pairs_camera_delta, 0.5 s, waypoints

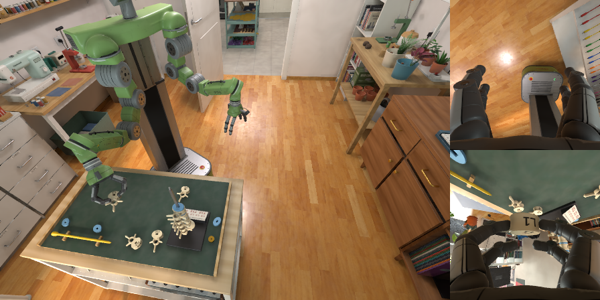R -439 199 821, 44 87 20, 78 -49 40, 38, tips 18 -26 131, 18 28 131, -18 20 128, -18 -20 128. L 65 -149 1218, 6 69 73, -63 59 -51, 126, tips 18 74 147, 18 -74 147, -18 -74 147, -18 74 147. Base. Camera 877, -6 -69 -72

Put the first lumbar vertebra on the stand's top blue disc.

R: position x=+133 y=-58 z=-144 rotation rx=+0.3 ry=+4.4 rz=+4.8 grip=-15 thumb thumb_x=+0 thumb_y=+5 thumb_z=-2 index index_x=+0 index_y=-8 index_z=-2 middle middle_x=+0 middle_y=+0 middle_z=+0 ring ring_x=+0 ring_y=+0 ring_z=+0 | L: position x=+0 y=+0 z=+0 rotation rx=-0.1 ry=+0.0 rz=+0.0 | base forward=+0 left=+0 turn_left=+0.0
